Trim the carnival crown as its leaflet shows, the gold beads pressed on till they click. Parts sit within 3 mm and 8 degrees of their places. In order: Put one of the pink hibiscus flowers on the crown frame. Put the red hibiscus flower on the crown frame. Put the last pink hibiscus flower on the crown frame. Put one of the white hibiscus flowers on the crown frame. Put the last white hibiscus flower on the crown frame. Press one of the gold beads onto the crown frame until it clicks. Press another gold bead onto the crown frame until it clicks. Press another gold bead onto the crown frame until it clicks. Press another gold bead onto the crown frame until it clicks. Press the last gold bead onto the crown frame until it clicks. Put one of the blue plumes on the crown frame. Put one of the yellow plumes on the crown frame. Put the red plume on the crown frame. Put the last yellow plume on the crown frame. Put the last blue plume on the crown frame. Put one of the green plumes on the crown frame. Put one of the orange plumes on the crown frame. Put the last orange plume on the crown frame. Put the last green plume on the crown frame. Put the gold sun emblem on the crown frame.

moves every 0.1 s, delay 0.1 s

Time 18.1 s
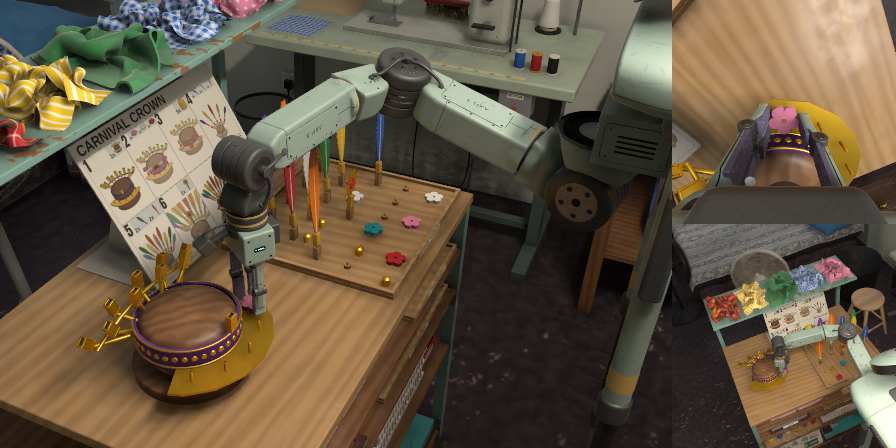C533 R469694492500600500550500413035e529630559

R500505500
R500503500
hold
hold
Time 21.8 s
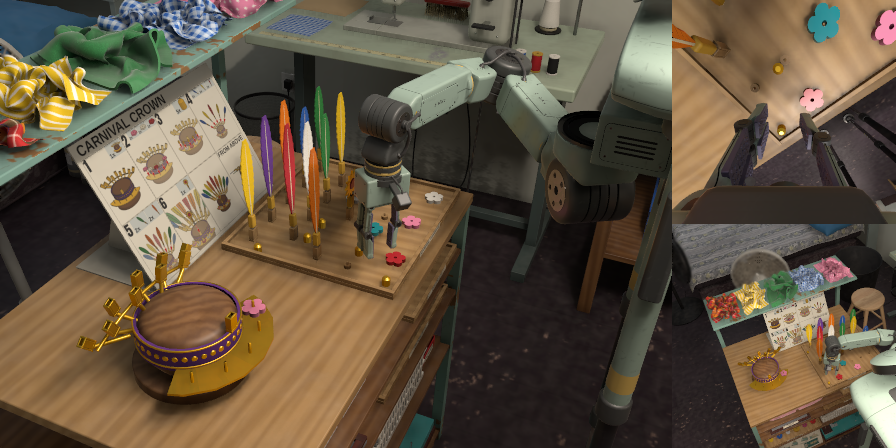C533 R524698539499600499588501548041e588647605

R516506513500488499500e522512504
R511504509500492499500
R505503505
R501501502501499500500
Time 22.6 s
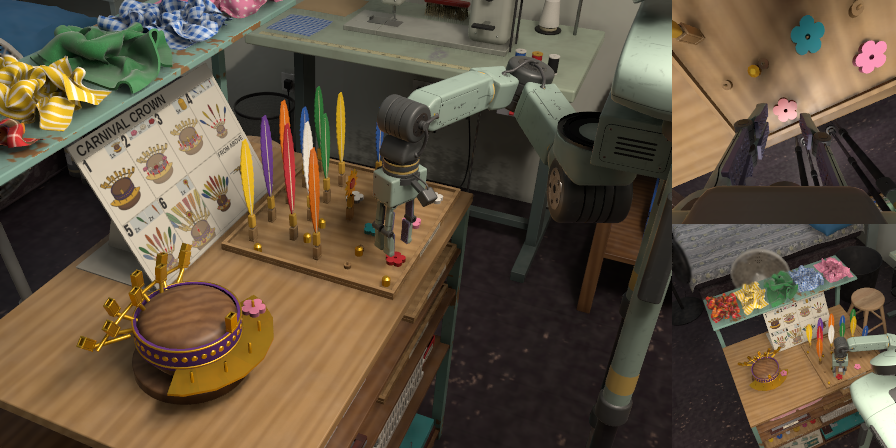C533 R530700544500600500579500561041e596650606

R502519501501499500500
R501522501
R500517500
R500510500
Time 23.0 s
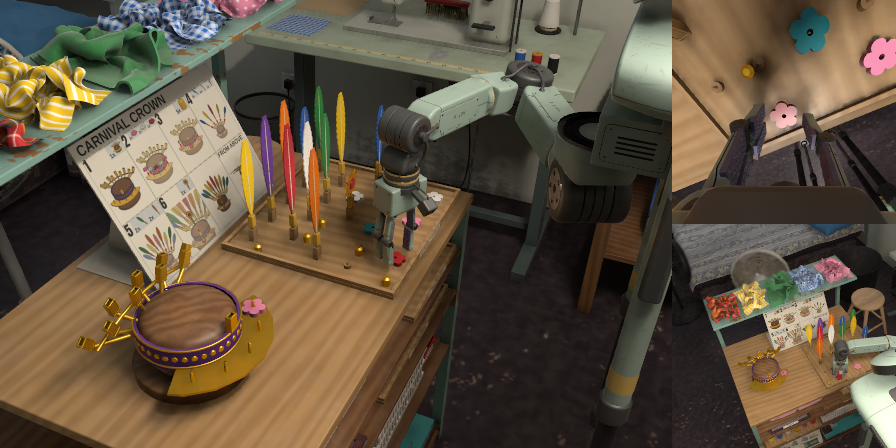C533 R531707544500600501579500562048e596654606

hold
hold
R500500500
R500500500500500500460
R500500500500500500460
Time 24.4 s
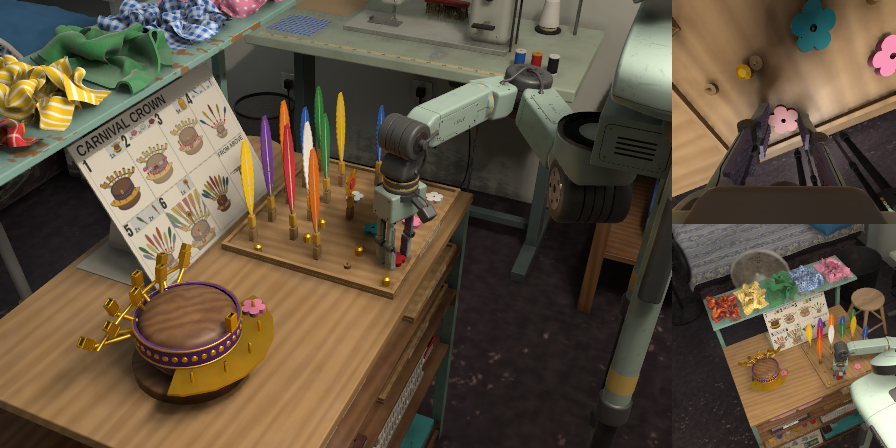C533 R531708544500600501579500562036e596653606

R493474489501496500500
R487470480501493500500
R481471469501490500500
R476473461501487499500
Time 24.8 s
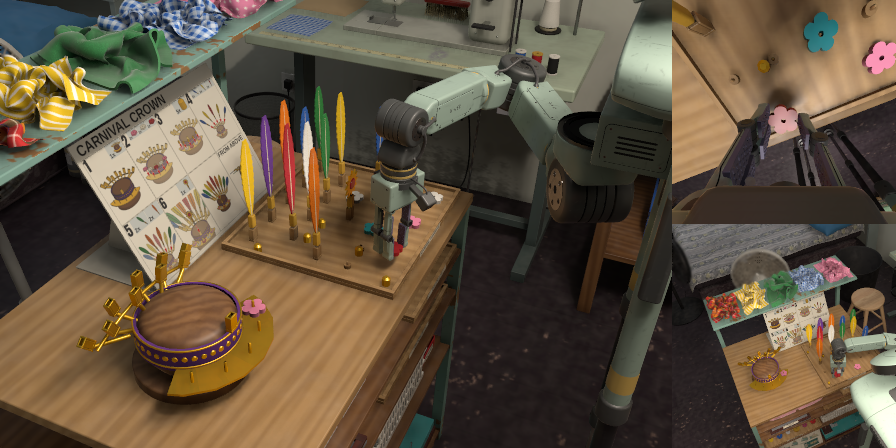C533 R527697539499600502574499567036e585646604

R472476456501485499500
R471479455500484500500
R471483455499484501500
R470485453498483502500
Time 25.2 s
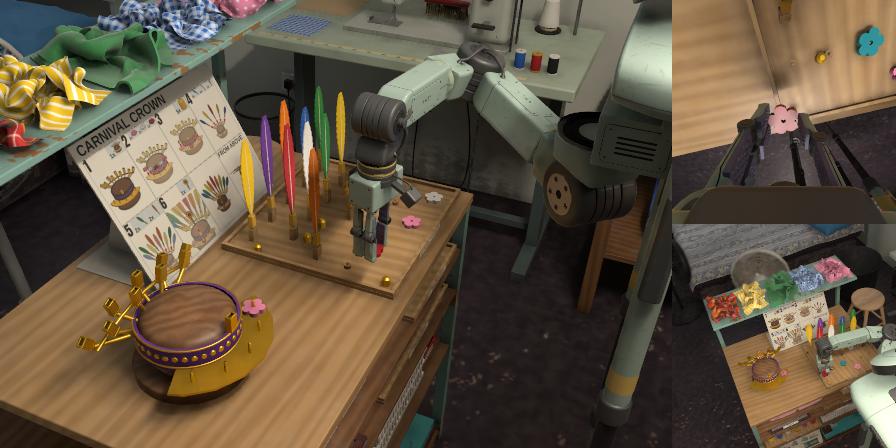C533 R516688521500600503558498581036e561639593

R469485453497482502500
R470486455497483502500
R468488454497482502500
R466493456499483501500
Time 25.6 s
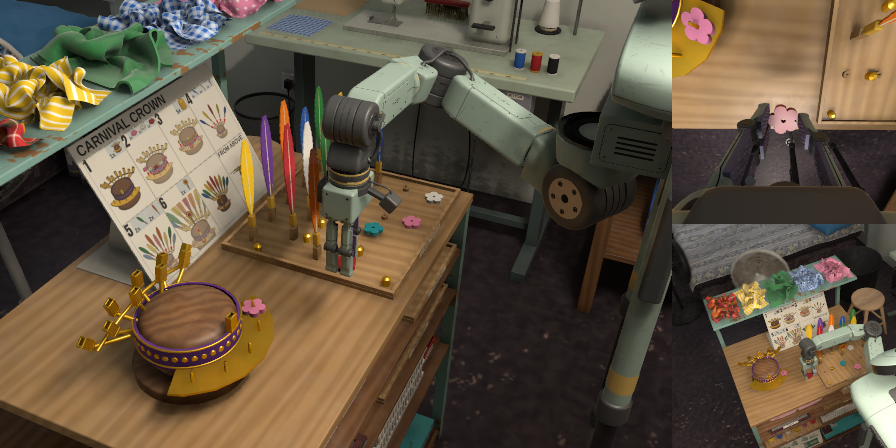C533 R503681501498600499536501593036e542636579

R463499458500483500500
R461504459500483500500
R460509461500483500500
R460511463500484500500
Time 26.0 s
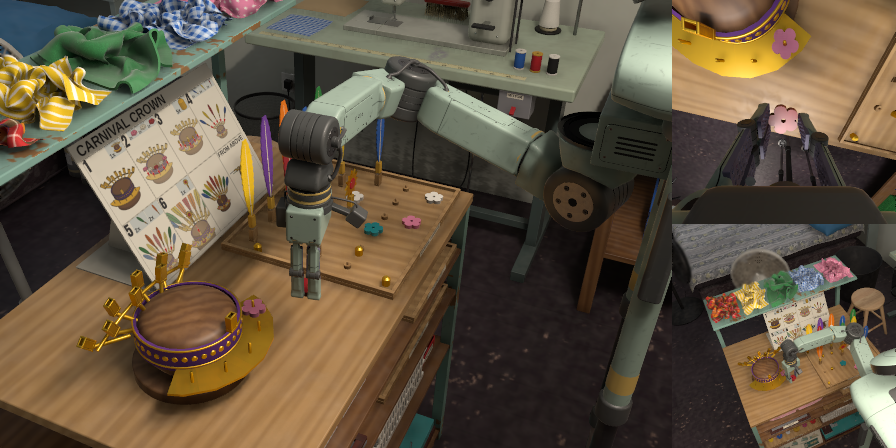C533 R488681483499600499512501599036e528637561

R462513466501485501500
R466513470501487501500
R474512478500490501500
R483511486500493501500
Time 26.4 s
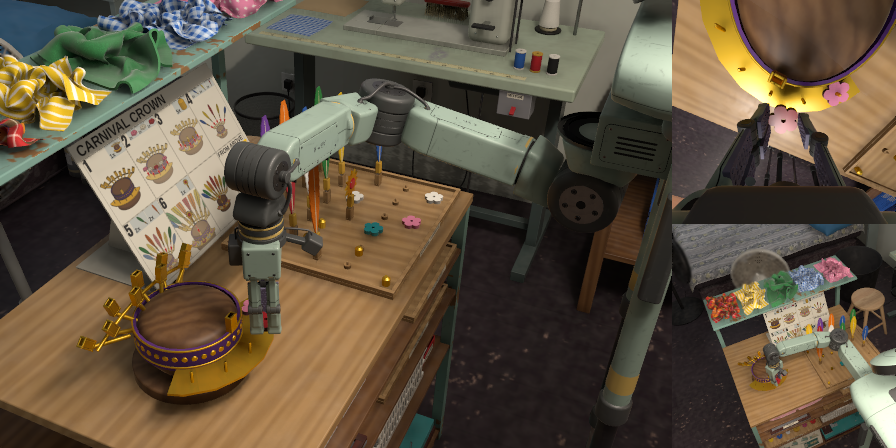C533 R473686469500600500492500600036e520639544

R491507494
hold
hold
R500500502500500500500
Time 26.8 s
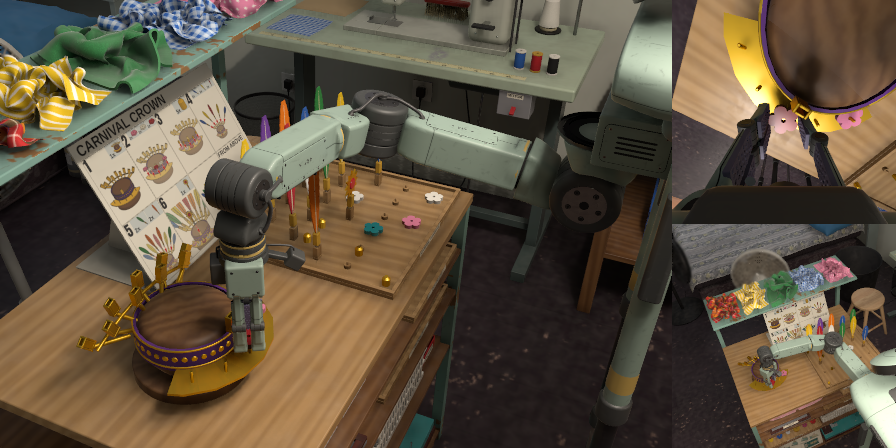C533 R470688466499600500487500599036e519640542

hold
hold
hold
R500501500
R500504501
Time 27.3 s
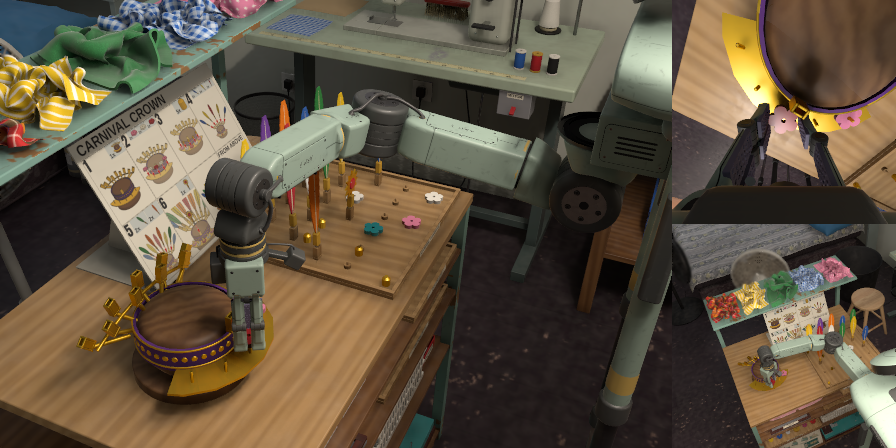C533 R470688467499600500487500599036e519640542

R500506501
R500506501
R500505500
R500505500
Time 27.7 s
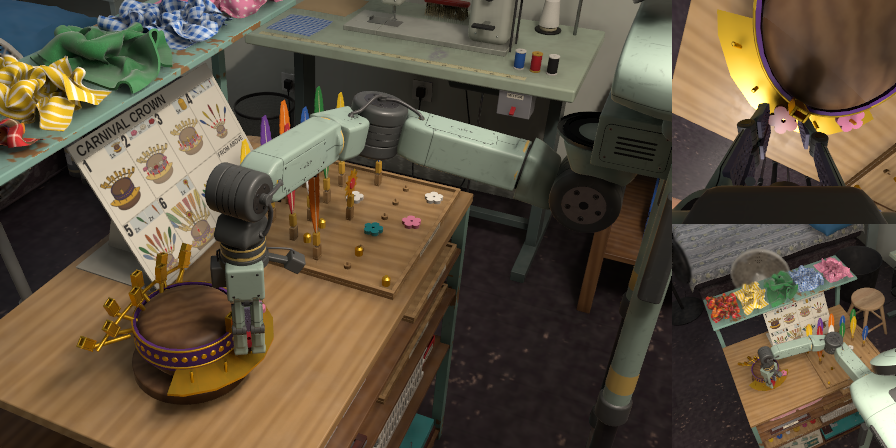C533 R470691467500600500487500599036e519642543

R500505500
R500505500
R500505500
R500506500
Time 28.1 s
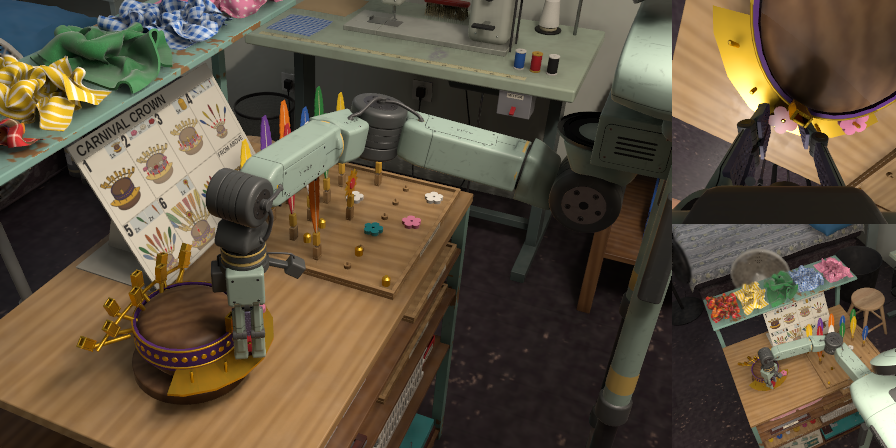C533 R470693467500600500487500599036e519643543

R500506500
R500506500
R500504500
hold
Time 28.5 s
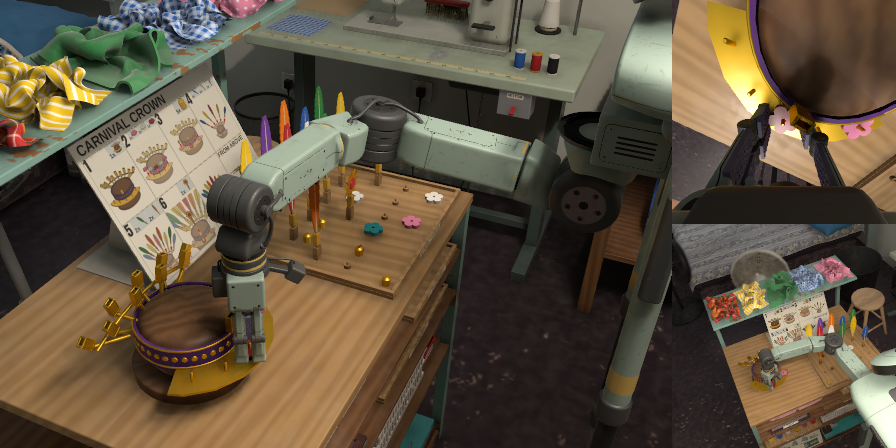C533 R470695467500600500487500599036e519644543

hold
hold
R500500500500500500510
R500500500500500500505
hold
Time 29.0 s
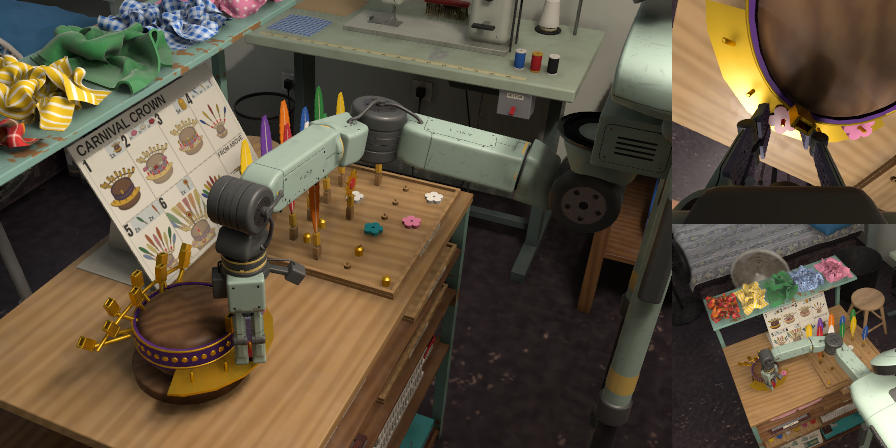C533 R470695467499600500487500599040e519644543

hold
R500497500
R500491501
R502485502
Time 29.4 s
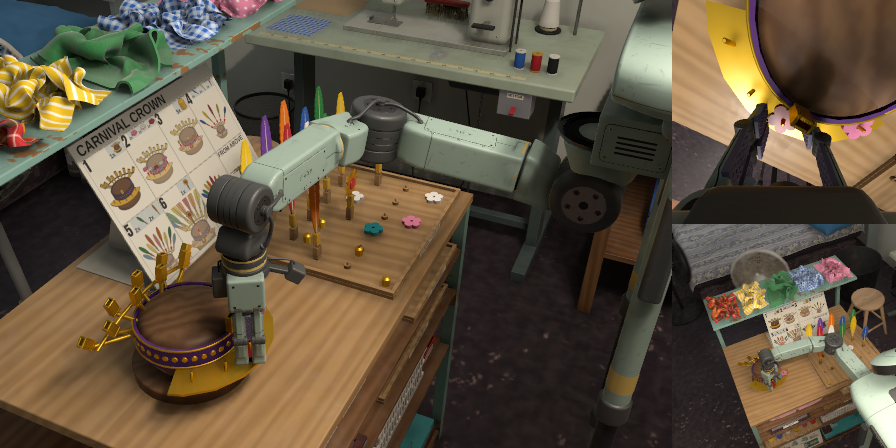C533 R470694467500600500487500599041e519643543

R504483505500501500500
R509483512500502500500
R516483522500504500500
R523484532500506500500
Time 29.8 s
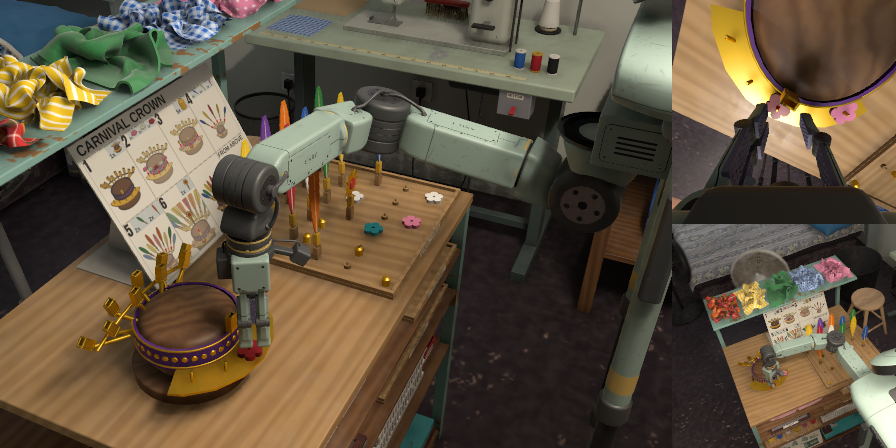C533 R474687472499600500490500599041e521639548

R529486540500508499500
R531492544500508499500e524502545
R533497547500509499500e529504548
R532501547500509499500
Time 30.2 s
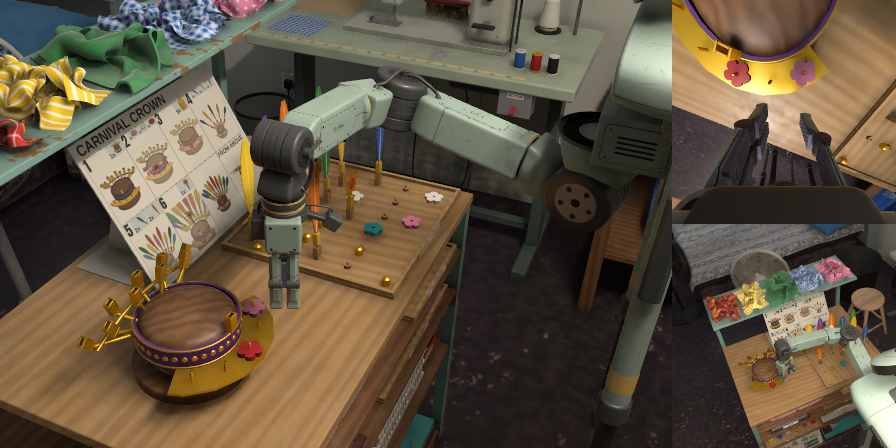C533 R486683490499600499501501600041e531639567

R531504548500510499500e538496544
R531508548500510499500e544488542
R530512549500510499500
R530513549500510499500
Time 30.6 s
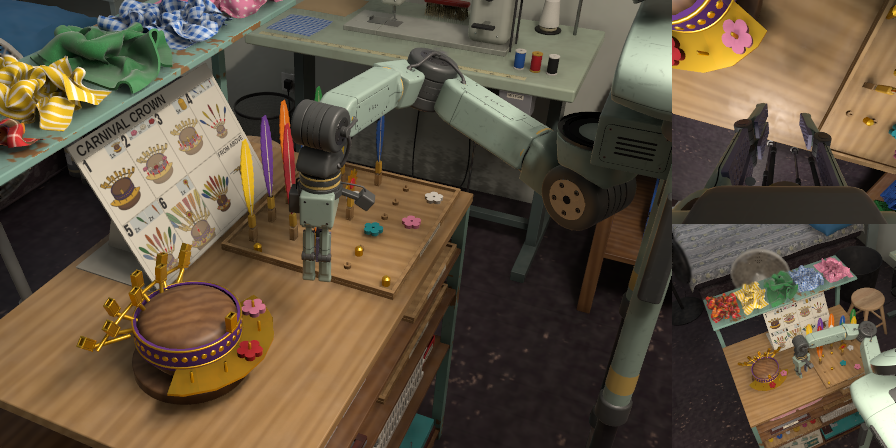C533 R499686509499600499515501599041e549636585

R529514548500511499500
R529513548501511499500
R530512547501510499500
R530510546500510499500
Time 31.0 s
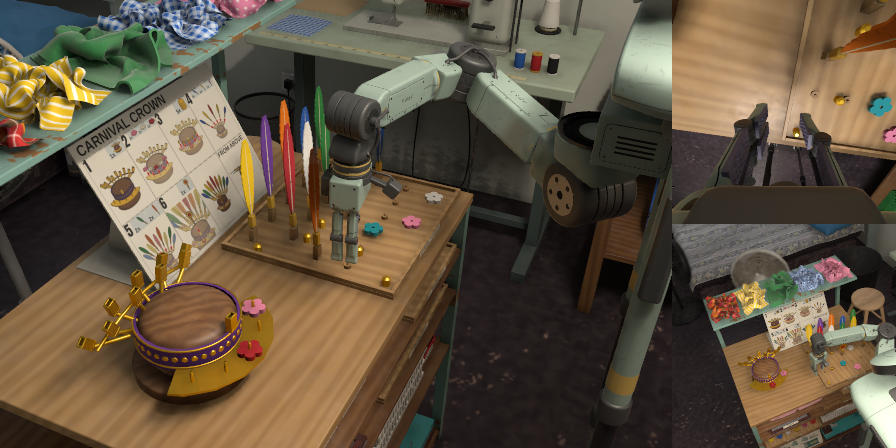C533 R511691529499600500530501595041e569641598

R531510548500511499500
R531509547500510500500
R531509547501510499500
R530509547501510499500
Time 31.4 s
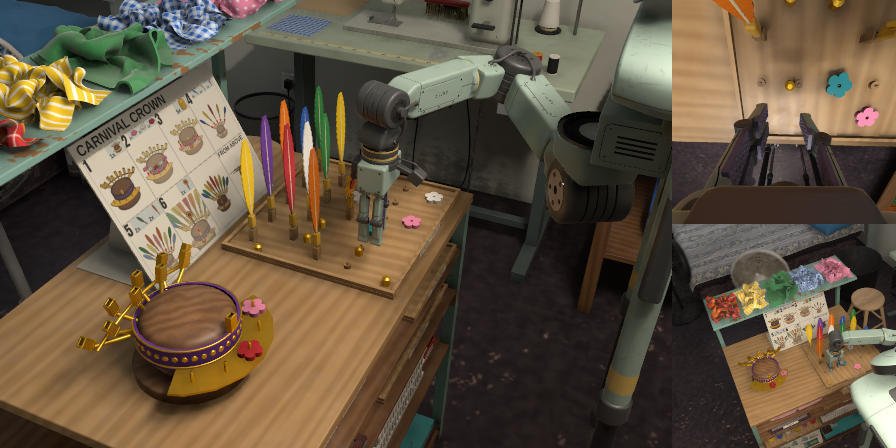C533 R524695549499600499544501590041e594646605

R530510548500509499500
R529509546500509499500
R527508543501508499500
R523507535501507499500
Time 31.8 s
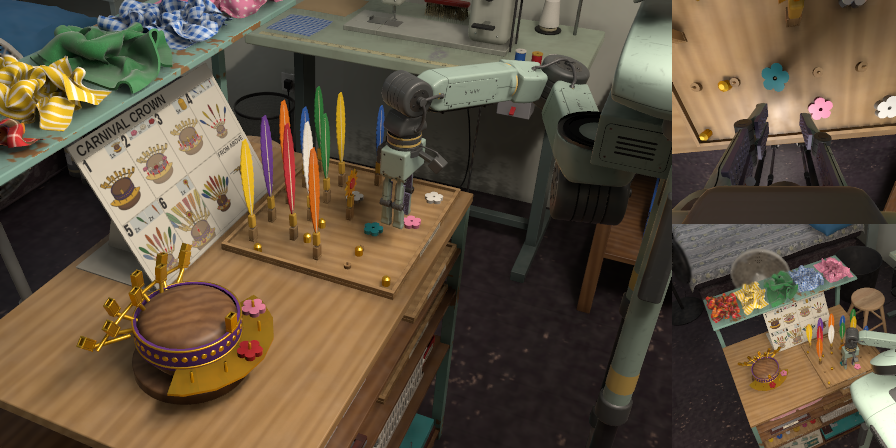C533 R536699568500600499555501584041e617650605

R518506527501505500500
R510503516500503500500
R504501508
hold
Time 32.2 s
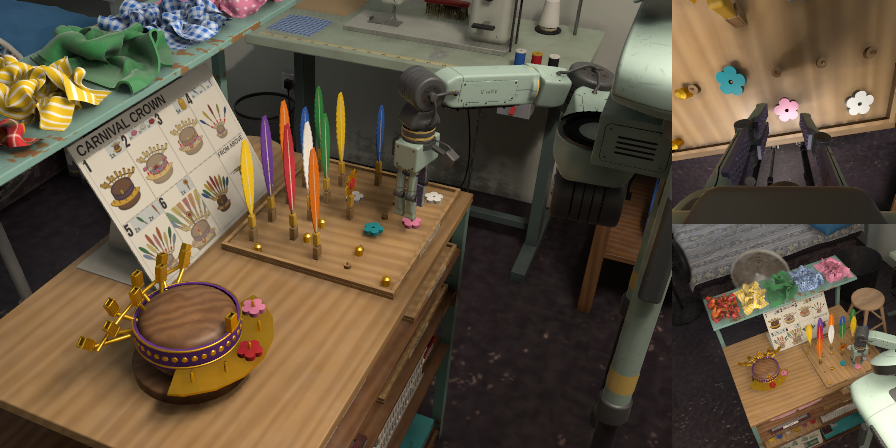C533 R541700576500600499559501581041e626652604

hold
hold
hold
R501510500501500500507
R501519500
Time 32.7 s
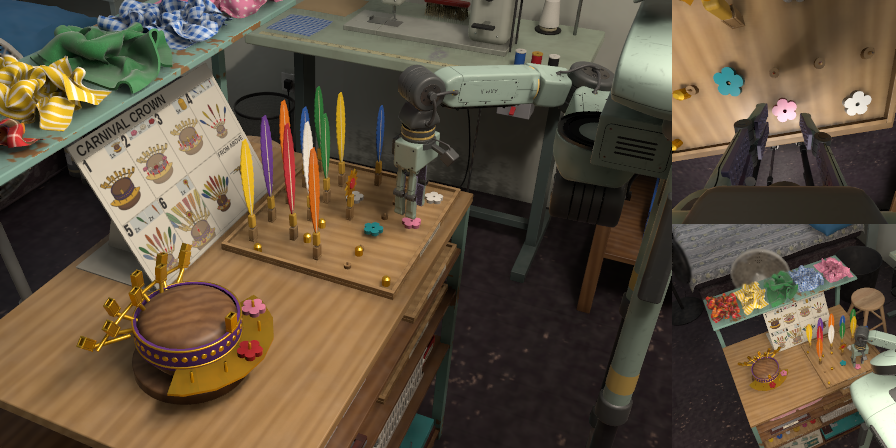C533 R541702576500600500559500581041e626653604

R501521500501500500500
R500517500
R500510499
hold
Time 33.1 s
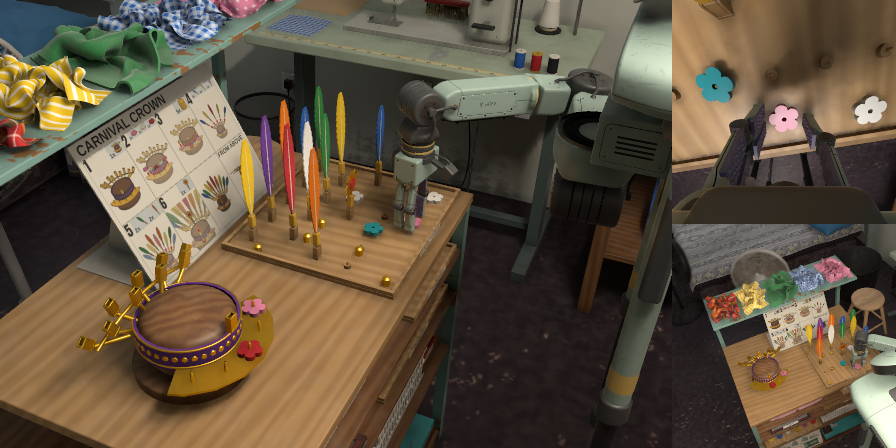C533 R541709576500600501559499581048e627656604

hold
hold
R500500500500500501460
R500500500500500501460
R500500500500500500460
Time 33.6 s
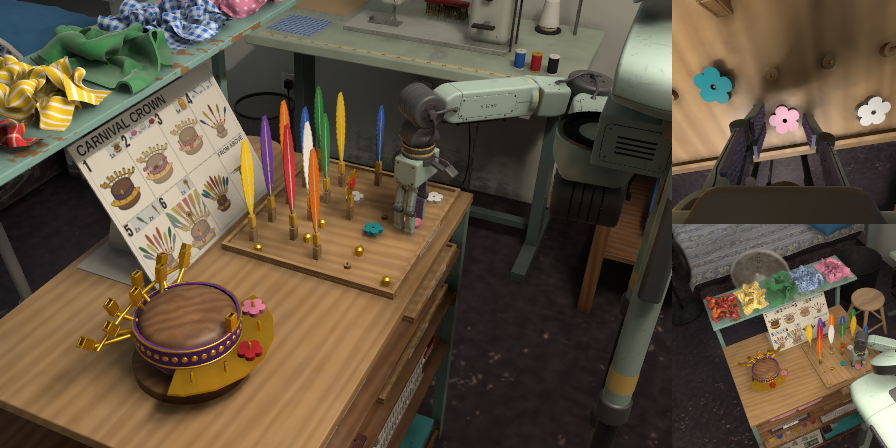C533 R541709576499600501559500581048e627656603

R500500501
hold
hold
R500500500500500500460
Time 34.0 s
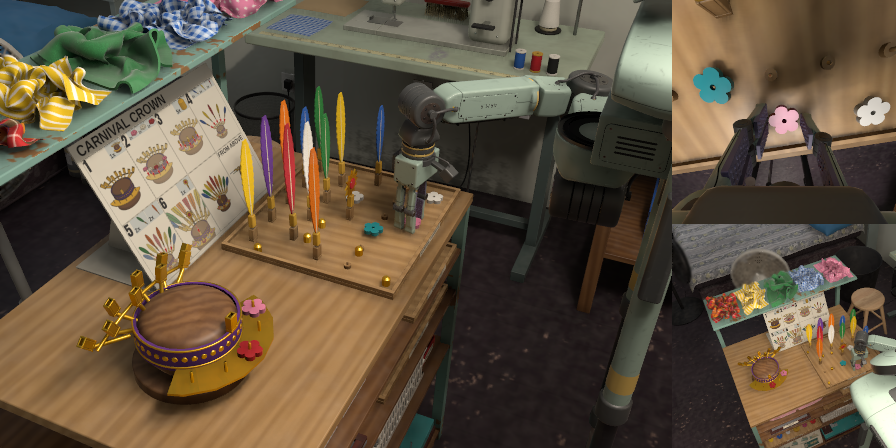C533 R541709576499600501559500581036e627656604

R500500500500500500490
R500500500500500500490
R500500500500500500490
hold
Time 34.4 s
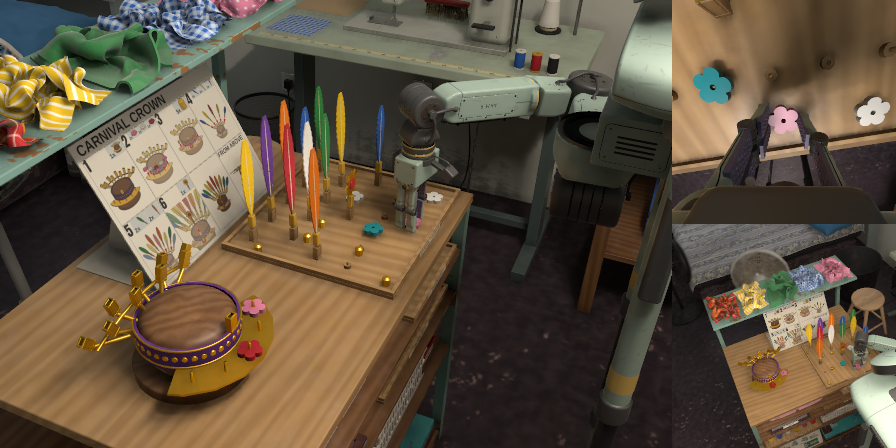C533 R541709576499600501559500581036e627656604

hold
R500497499
R500492498
R496487494
R491485486500501500500
R483483476500502500500
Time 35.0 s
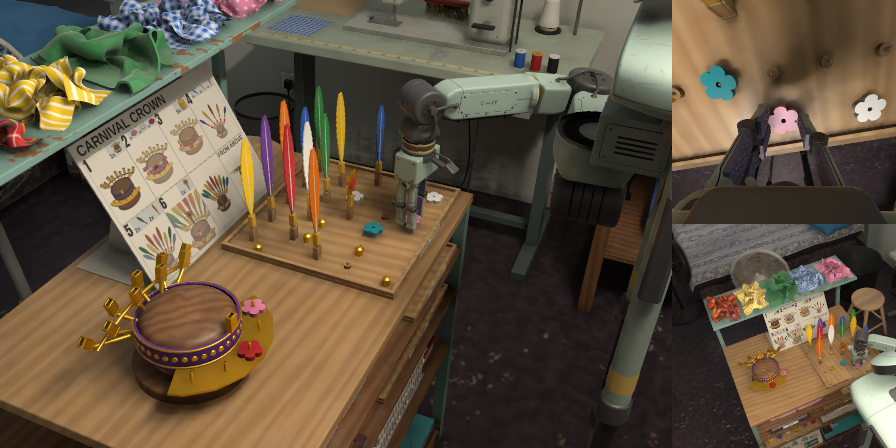C533 R540705574499600501559500580036e624653604

R477480466500502500500
R473478460499502500500
R471478456499503500500
R471478454499503500500
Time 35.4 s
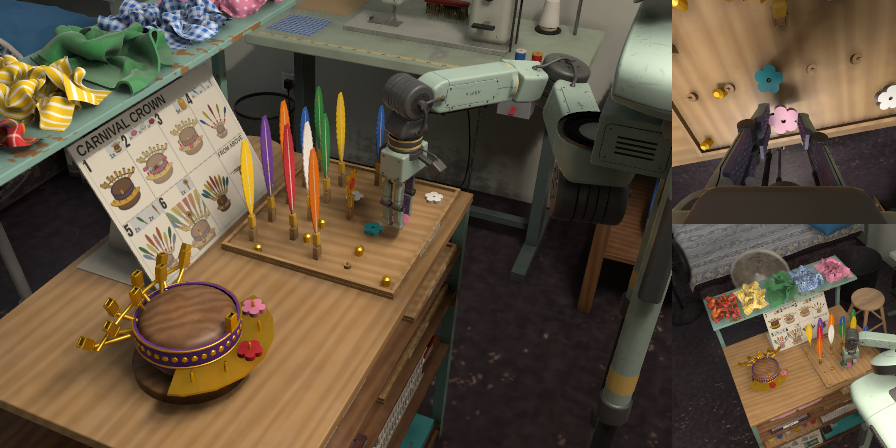C533 R531697560500600501562499579036e604646606

R470478453499503501500
R469480454499504501500
R469482455499504501500
R468483453499505501500
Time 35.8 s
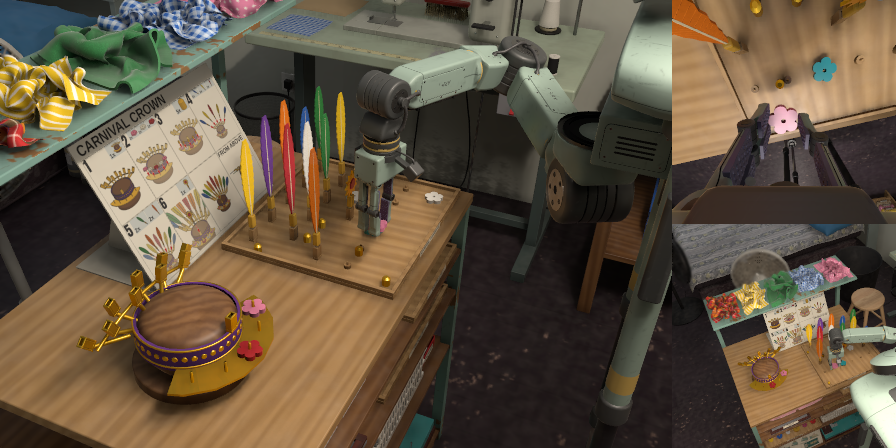C533 R518688540499600500566500575036e580637601

R467486453499506501500
R467490454500507501500
R466492453500508500500
R466492452500508500500
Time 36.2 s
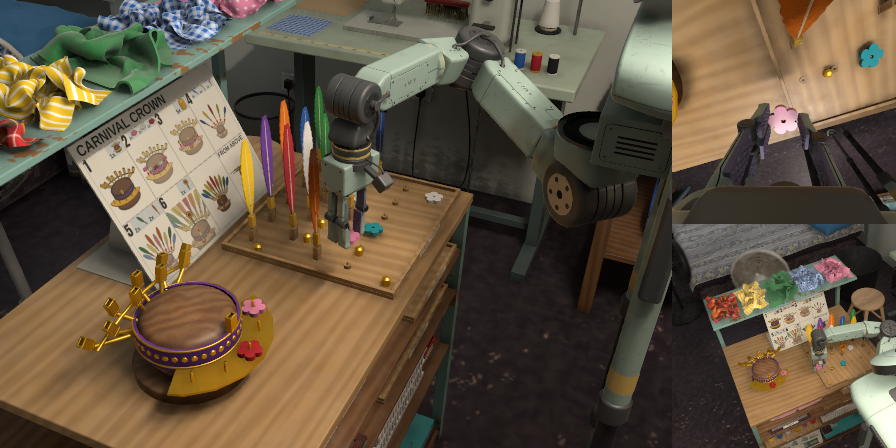C533 R504682521499600501572500569036e558629589

R467491452500508500500
R467489453500508501500
R466488453500508501500
R465489454501506500500
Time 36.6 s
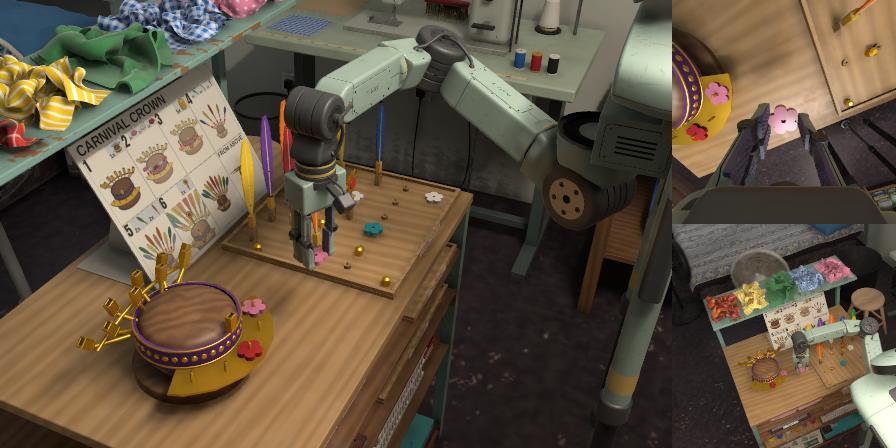C533 R491678501500600501580499560036e540625572

R464491455501505500500
R463492455500504501500
R464493456499504501500
R463495456499503501500
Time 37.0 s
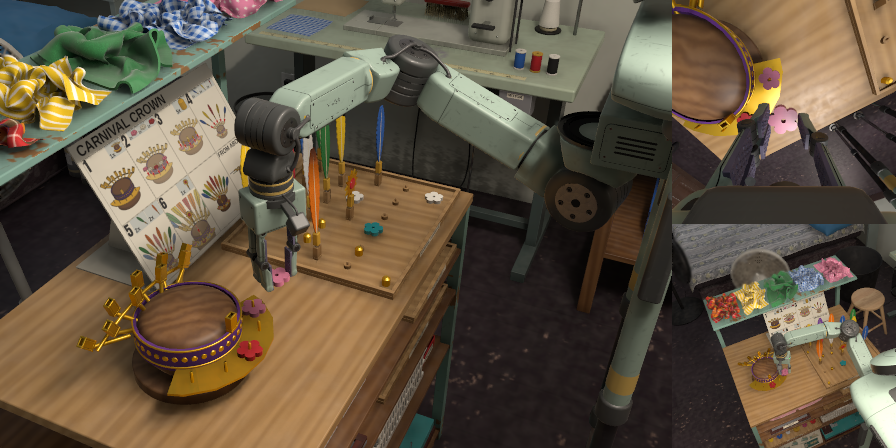C533 R476674481501600502584498554036e527624550

R462499456500502501500
R462505457500502502500
R462511458499502502500
R465520463499502502500
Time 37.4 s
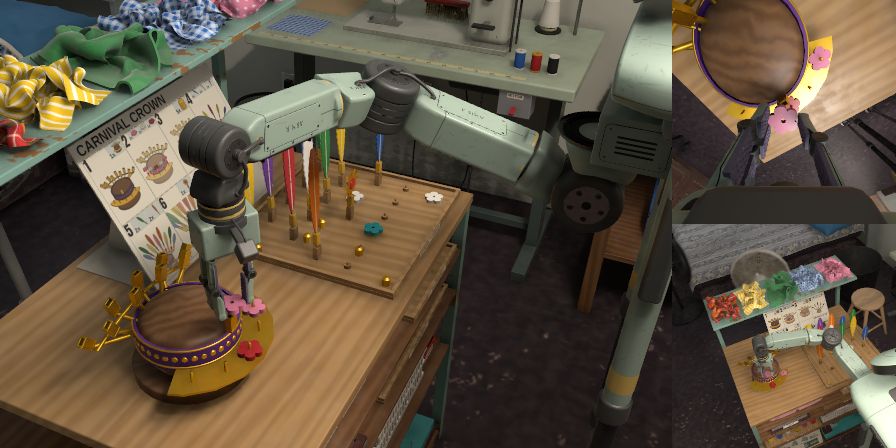C533 R461674463501600501586498551036e519627526

R472529471
R482532482
R490529492
R496520499
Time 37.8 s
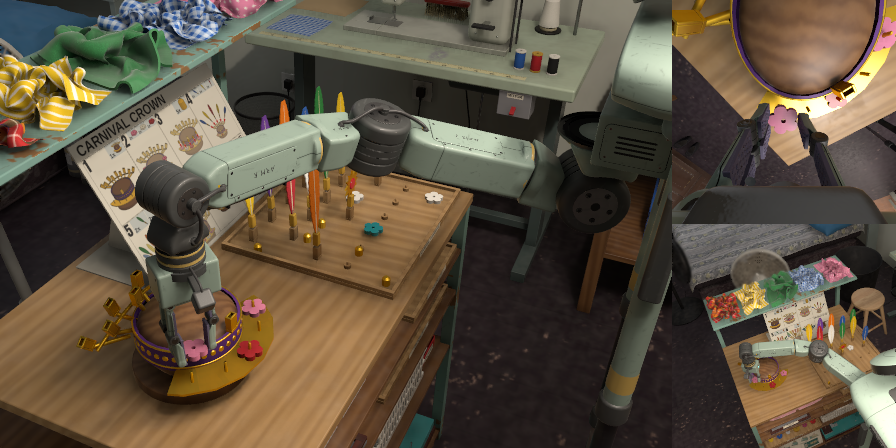C533 R451685451500600501587499550036e516635513

R499510501
hold
hold
hold
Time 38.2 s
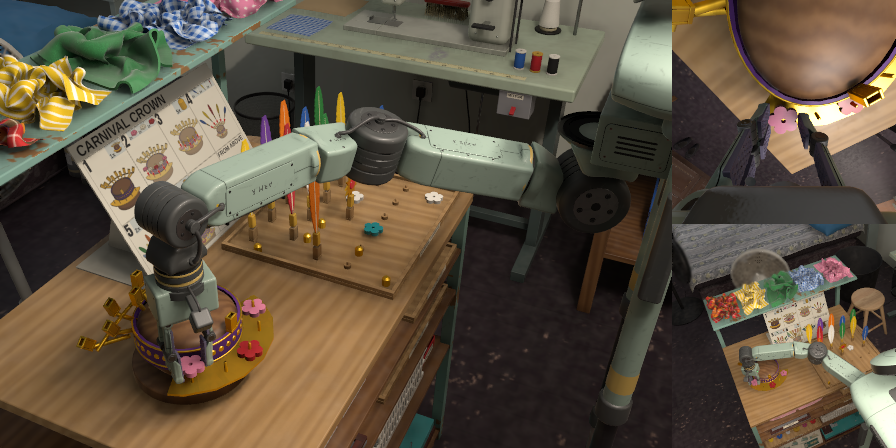C533 R451689451500600500587500550036e516636514

hold
R500502500
R499504499
R499505500
R500505500
R500506500
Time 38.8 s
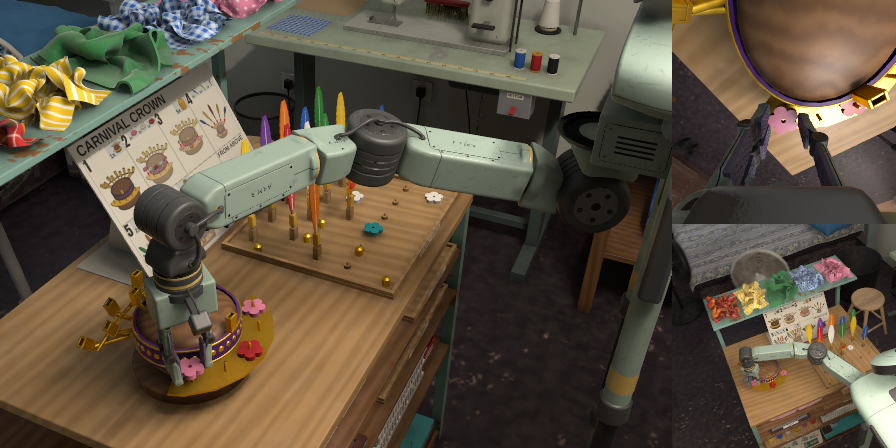C533 R450690451500600500587500550036e516637514

R500506500
R500506500
R500505500
R500505500
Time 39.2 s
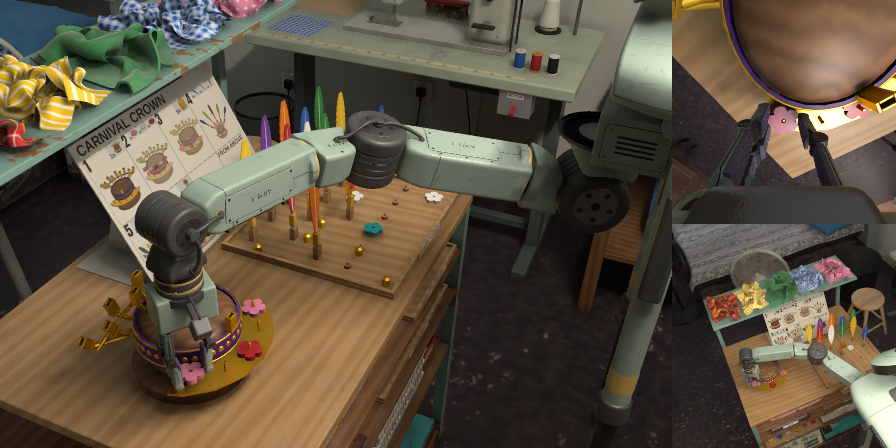C533 R450693451500600500587500550036e515638514

R500505500
R500505500
R500505500
R500504500
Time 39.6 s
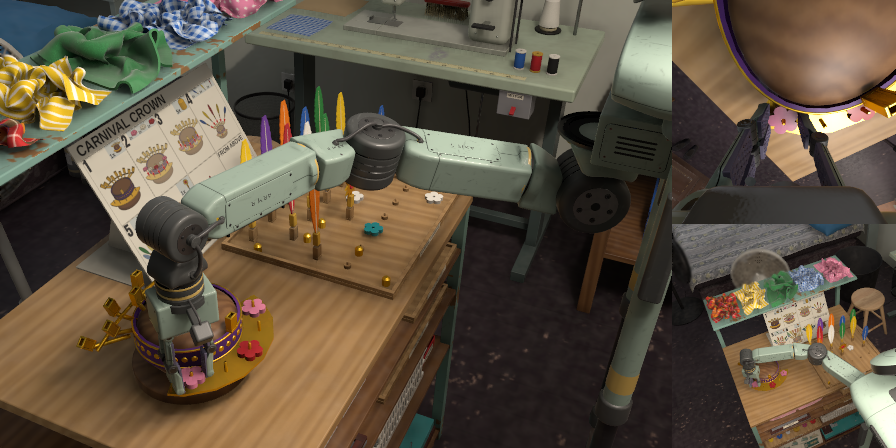C533 R450695451500600500587500550036e515639514

hold
hold
R500501500500500500510
R500501500500500500505
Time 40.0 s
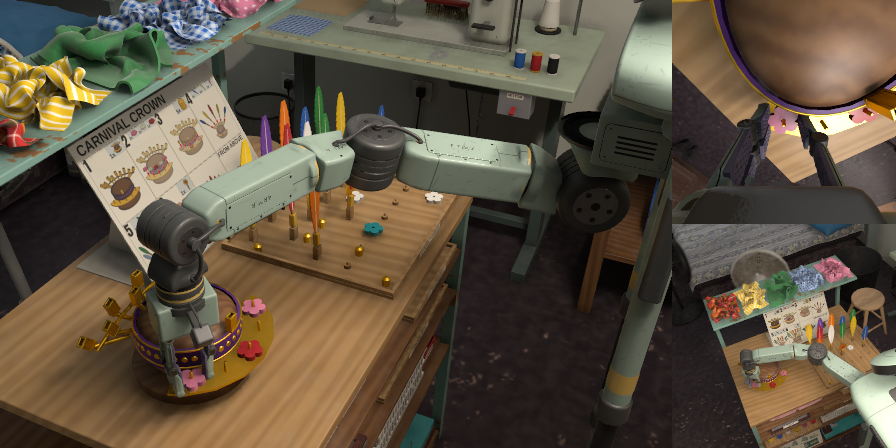C533 R450695451500600500587500550036e515639514

hold
hold
R500498500
R500489501
